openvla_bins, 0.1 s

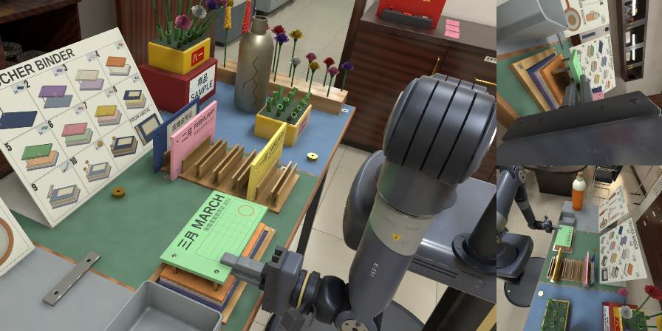R -34 167 711, -92 -27 27, 7 -82 -56, 7. Base. Camera 621, 11 -81 -58

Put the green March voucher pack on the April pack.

128 130 129 128 128 128 0 128 128 128
